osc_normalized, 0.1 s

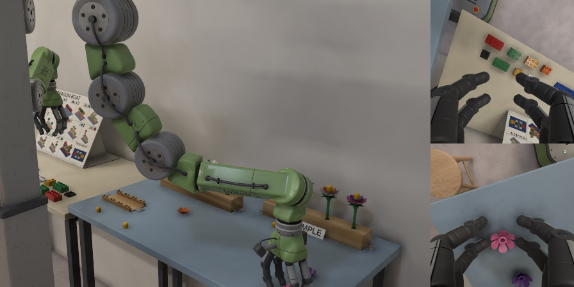R 245 -590 797, 0 0 -100, 33 94 0, 40, tips 18 -28 146, 18 28 146, -18 28 146, -18 -28 146. L 333 440 976, 0 0 -100, -38 93 0, 36, tips 18 26 147, 18 -26 147, -18 -25 147, -18 26 147. Base. Camera -650 -1084 1453, 75 59 -29, 62 -78 1

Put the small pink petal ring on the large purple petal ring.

[0.000, 0.000, 0.000, 0.000, 0.000, 0.000, 0.32, 0.000, 0.000, 0.000, 0.000, 0.000, 0.000, 0.000, 0.000, 0.000, 0.000, 0.000, 0.000, 0.000, 0.000, 0.000, 0.000, 0.000, 0.000, 0.42, 0.000, 0.000, 0.000, 0.000, 0.000, 0.000, 0.000, 0.000, 0.000, 0.000, 0.000, 0.000, 0.000, 0.000, 0.000]
